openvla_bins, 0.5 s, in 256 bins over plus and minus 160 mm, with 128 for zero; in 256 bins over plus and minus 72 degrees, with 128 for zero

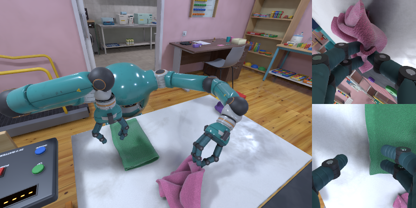R -163 125 557, -3 83 55, 89 -23 40, 45, tips 0 -32 145, 12 31 147, -12 31 147. L 152 197 509, -59 81 -9, 78 59 18, 3, tips 0 11 146, 12 -11 147, -12 -7 147. Base. Camera 1279, 3 -83 -55

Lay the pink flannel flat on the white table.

128 128 128 128 128 128 93 128 128 128 128 128 128 128 128 128 145 81 192 133 136 126 0 128 128 128 128 128 128 128 128 128 128 128 128
